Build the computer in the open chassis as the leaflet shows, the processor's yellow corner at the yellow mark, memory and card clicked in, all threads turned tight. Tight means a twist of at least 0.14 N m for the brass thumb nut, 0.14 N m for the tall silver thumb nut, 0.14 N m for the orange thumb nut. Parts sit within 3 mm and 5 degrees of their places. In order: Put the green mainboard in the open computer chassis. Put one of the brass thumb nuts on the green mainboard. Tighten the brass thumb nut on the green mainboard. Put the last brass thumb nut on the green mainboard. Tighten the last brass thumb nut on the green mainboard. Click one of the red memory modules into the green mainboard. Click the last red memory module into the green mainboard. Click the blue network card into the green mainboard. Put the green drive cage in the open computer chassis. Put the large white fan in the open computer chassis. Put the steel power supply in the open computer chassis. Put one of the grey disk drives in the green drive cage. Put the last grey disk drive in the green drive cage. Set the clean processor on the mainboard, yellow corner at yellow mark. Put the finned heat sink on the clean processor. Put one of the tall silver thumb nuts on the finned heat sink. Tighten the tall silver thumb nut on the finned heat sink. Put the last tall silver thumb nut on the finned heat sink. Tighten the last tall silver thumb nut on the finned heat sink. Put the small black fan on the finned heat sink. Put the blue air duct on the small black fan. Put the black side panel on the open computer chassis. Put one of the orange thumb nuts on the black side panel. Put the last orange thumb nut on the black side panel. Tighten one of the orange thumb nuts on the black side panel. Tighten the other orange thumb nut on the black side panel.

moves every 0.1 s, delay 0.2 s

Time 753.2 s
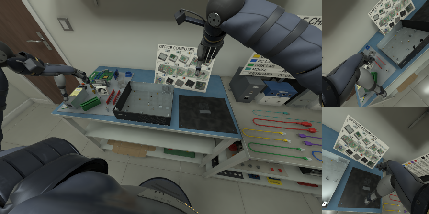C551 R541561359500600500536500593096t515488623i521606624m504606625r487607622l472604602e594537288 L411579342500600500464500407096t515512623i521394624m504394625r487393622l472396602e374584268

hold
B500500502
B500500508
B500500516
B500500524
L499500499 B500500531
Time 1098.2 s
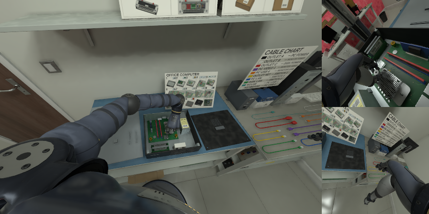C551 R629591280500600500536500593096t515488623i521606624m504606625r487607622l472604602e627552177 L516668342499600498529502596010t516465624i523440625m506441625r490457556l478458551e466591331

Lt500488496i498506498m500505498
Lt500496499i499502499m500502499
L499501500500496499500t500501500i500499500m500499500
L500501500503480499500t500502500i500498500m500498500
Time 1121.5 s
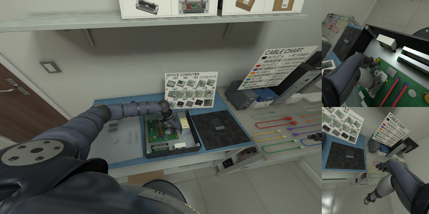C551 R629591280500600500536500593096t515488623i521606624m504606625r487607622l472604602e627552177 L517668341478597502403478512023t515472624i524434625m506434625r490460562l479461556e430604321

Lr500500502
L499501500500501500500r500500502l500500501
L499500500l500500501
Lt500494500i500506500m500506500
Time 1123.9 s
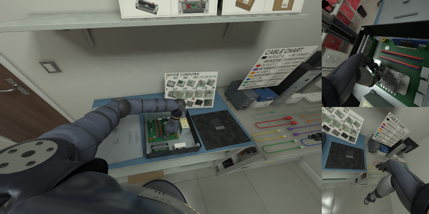C551 R629591280500600500536500593096t515488623i521606624m504606625r487607622l472604602e627552177 L516668341515598515567478571011t517466624i524440625m506442624r490458556l478458551e456594330

L499500501498525503500t498488496i499505498m501502499
Lt498490497m500502499
hold
Lt499488496
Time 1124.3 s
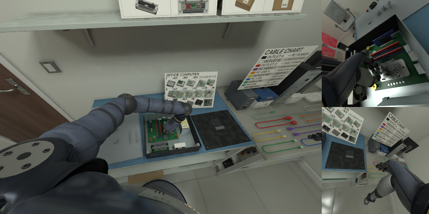C551 R629591280500600500536500593096t515488623i521606624m504606625r487607622l472604602e627552177 L516668342515599505592484536012t516467624i524440625m506440625r490457556l478458551e461591331

Lt500493498i499503499m500502499
Lt500499500i500500501m501500500
L499500499502488499500t500501500i500498500m500499500
L499500498504465496500t500502500i500497500m500497500
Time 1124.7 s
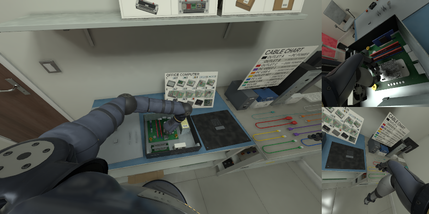C551 R629591280500600500536500593096t515488623i521606624m504606625r487607622l472604602e627552177 L516668341515599505592484536013t516468624i524439625m506440625r490457556l478458551e461591331

L500500497504448494500t500503500i500496500m500496500
L500500499502442497500t501503500i500496500m500496500e479510496
L501500499501440499500
L503500499500440499500m500498500r500501502l500501501
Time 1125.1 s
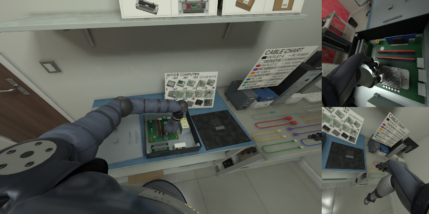C551 R629591280500600500536500593096t515488623i521606624m504606625r487607622l472604602e627552177 L516668341511597519549478584021t516471625i524435626m506436625r490457556l478458551e455595330

L503500500500440499500t499501500r500503503l500500503
L502500501500440500500r500502506l500501504e471508493
L501500501500440500500r500501504
L502499502501440499500l501502505
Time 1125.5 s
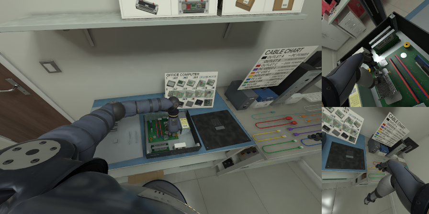C551 R629591280500600500536500593096t515488623i521606624m504606625r487607622l472604602e627552177 L516669341491597521465477591024t515473625i524434625m506434625r490460559l478459554e444600327

L502500502501441499500r500500502l501502503
L501500502501442499500r500500502l501501503
L501499501500452499500r500500502
L501499501500474499500r500500502l500500501
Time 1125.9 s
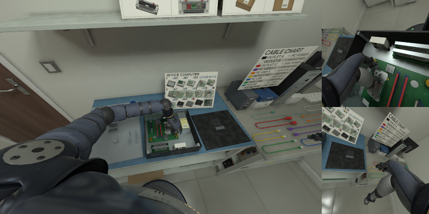C551 R629591280500600500536500593096t515488623i521606624m504606625r487607622l472604602e627552177 L516669341478597507407477530024t515473625i524434625m506434625r490460563l479461558e432604322

Lr500500502l500500501
Lr500500502
hold
Lt500494500i499505500m500504500
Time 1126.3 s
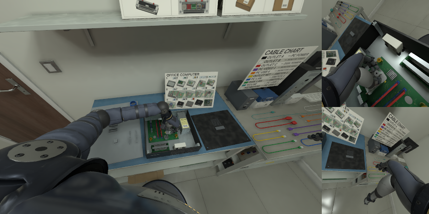C551 R629591280500600500536500593096t515488623i521606624m504606625r487607622l472604602e627552177 L517668341478597501403478508024t515473625i524434625m506434625r490460565l478461559e430605320

hold
Lt500494500i500505500m500504500
Lt500496499i500501500m500501500
L500500500500509500500t501485495i499506498m500505498r500500499l501500499
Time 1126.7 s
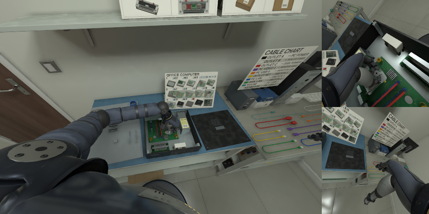C551 R629591280500600500536500593096t515488623i521606624m504606625r487607622l472604602e627552177 L516669342478597502403478508016t515469625i524438626m506438625r490460566l478461560e430605320

L500500499500530500500t503473489i498512495m500510495r500500497l501500497
L500500498500549500500t503471487i498514494m499512494
L500500497500557500500t503471487i498516494m499513494r500500497l501500497
L499499497500560500500t503470486i497516494m499513494r500500497l501500497
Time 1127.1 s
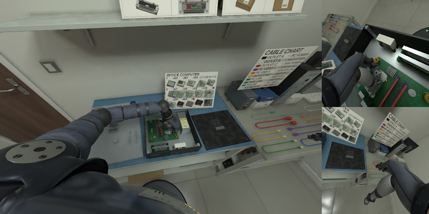C551 R629591280500600500536500593096t515488623i521606624m504606625r487607622l472604602e627552177 L516669342480597511414477545012t515466624i524439625m506440624r490460563l479461557e434603323

L499499497500560500500t503471487m500512495
L498499498500560500500t502473488i497514495m501511495r500500497l500500498
L498499498500560500500t501474489i497513495m501509496r500499497l500500498
L498499499500560501500t500476491i497512496m500508497
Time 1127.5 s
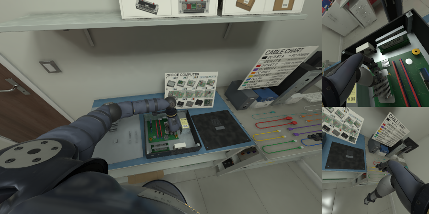C551 R629591279500600500536500593096t515488623i521606624m504606625r487607622l472604602e627552177 L516669341497597523481477596010t517465624i524440625m505441624r490460560l479461554e446599327

L497499499500560501500t499479492i497510497m500506497r500499498l500499498
L497500500500560502500t498482493i498509497m500505498
L498500501497560504500t498484494i499508497m501504498r499499499
L499499501496552506500t497486495m500503498r499499499l500499499e522486505
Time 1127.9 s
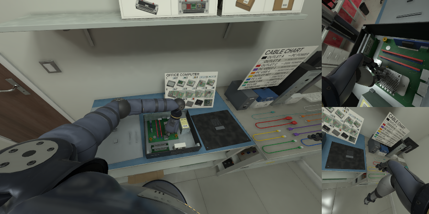C551 R629591279500600500536500593096t515488623i521606624m504606625r487607622l472604602e627552177 L516669341515597517563478574011t517466624i523440625m506441624r490459557l479460552e456595330

L499499501498530505500
L498500500500510502500t498484494i498509497m500505498r500499499l500499499
Lt499481493i498511496m500507497r500498499
L498499499t500478491i498512495m500509496
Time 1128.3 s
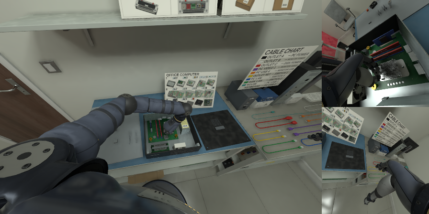C551 R629591279500600500536500593096t515488623i521606624m504606625r487607622l472604602e627552177 L516669341515599505592484536011t516466624i524440625m506440624r490458556l478459551e461591331

Lt500485495i498508498m500506498r500499500
Lt500496499i499501500m500501500r500501500
L498499499501492499500t500501500i500498500m500498500
L498500498503470496500t500502500i500497500m500497500r500501500
L499500497504450495500t500503500i500496500m500496500
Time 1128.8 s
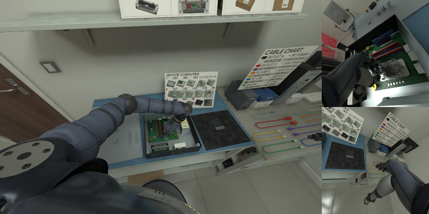C551 R629591280500600500536500593096t515488623i521606624m504606625r487607622l472604602e627552177 L516668341515599506592484537012t516467624i524439625m505440625r490457556l478459551e461592331

L500500498503442497500m500497500
L501500499501440498500
L502501500501439499500e477510495
L502500500500440500500
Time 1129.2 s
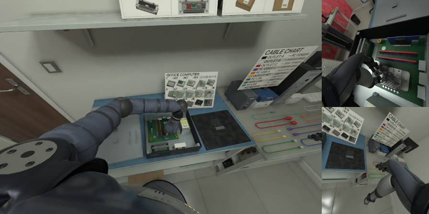C551 R629591280500600500536500593096t515488623i521606624m504606625r487607622l472604602e627552177 L516668341510597520544478587020t516470624i524435625m505436625r490458556l478459551e453597329

L502500500500440500500t500501500r500501502l500501501
L501500501500440499500i500499500m500499500r500503503l501503503
L501500502501440499500t499502500r500501506l501502505
L501500502501441500500m501498501
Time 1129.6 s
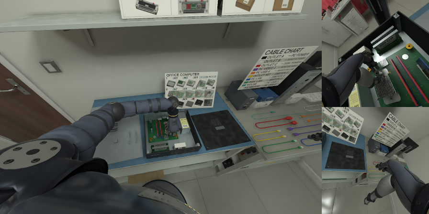C551 R629591280500600500536500593096t515488623i521606624m504606625r487607622l472604602e627552177 L516669341490597520458477588021t516471624i524435625m505436625r490459557l478459551e441602325

L502500502500442500500r500500503e474506489
L501499502500448499500r500500502l500499503
L501499501501469499500r500500502
Lr500500502l500500503
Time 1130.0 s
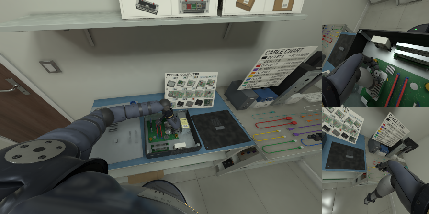C551 R629591280500600500536500593096t515488623i521606624m504606625r487607622l472604602e627552177 L516669342477597505406477525024t515472624i524434625m506434625r490460562l479461556e431605321

Lr500500502
L500501500500500500500r500500502
hold
Lt500495500i500505500m500505500
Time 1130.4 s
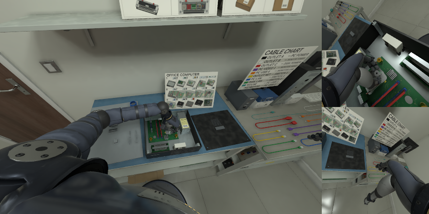C551 R629591280500600500536500593096t515488623i521606624m504606625r487607622l472604602e627552177 L517669342477597502403477508024t515472624i524434625m506434625r490460565l478461559e430605320

hold
Li500505500m500506500
Lt500496499i499502499m500502499
L500500500500505500500t502483494i498507497m499507496r500500498l501500498
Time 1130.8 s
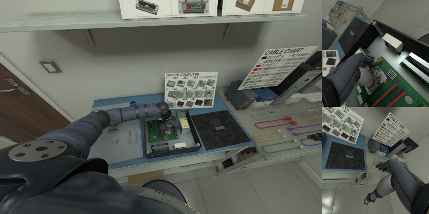C551 R629591280500600500536500593096t515488623i521606624m504606625r487607622l472604602e627552177 L516669342477597502403477508017t515470624i524438625m506438626r490460566l478461559e430605320

L499500499500526500500t504470487i497513495m499513493r500500497
L499499498500547500500t505464482i497517493m499516491l501500497
L500499498500557500500t504465482i497518492m499516491r500500497
L499499498500559500500t503464482i497520492m499518492r500500497l500500498
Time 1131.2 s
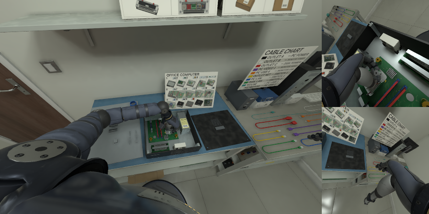C551 R629591280500600500536500593096t515488623i521606624m504606625r487607622l472604602e627552177 L516669341479597508408477532012t516466623i523439625m506440624r490460564l479461558e433603323

L499499498500560500500t502468484i498517493m500515493l500500498
L499499499500560500500t502466483i499519493m501516493r500500497l500500498
L499499499500560501500t501468484i499517493m501514493l500499498
L498499500500560501500t500470487i498514495m500513494r500499497l500499498
